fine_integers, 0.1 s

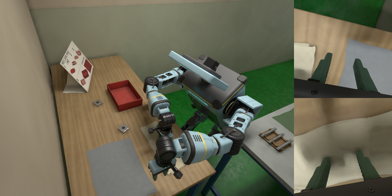R 517 77 820, 0 0 -100, -11 -99 0, 52. L 684 260 911, 0 0 -100, 99 -11 0, 43. Base. Camera 993 531 1688, -46 -62 -63, -83 55 6
51688,7740,82010,31344,-1771,55,5153,68402,25959,91108,-23419,-20910,-23,4335,0,0,0

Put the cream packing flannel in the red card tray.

51688,7740,82010,31345,-1773,56,5153,68398,25952,91106,-23419,-20909,-22,4335,8,0,0
